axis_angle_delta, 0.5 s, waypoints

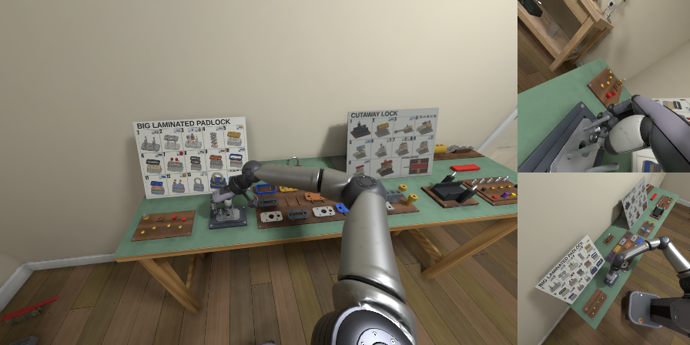R 522 -140 36, 4 12 -99, 43 89 12, 2, tips 13 32 104, 20 50 106, 5 45 105, -8 36 48. Base. Head -32 40. Camera 123 -47 543, 65 -41 -64, -53 -85 0

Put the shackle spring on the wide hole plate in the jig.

position: 0.0 0.0 0.0; gripper: 0.8; thumb: 0.0 -0.3 0.0; index: 0.0 0.3 0.0; middle: 0.0 0.3 0.0; ring: 0.0 0.0 0.0
base: 0.0 0.0 0.0
head: 0.2 0.0
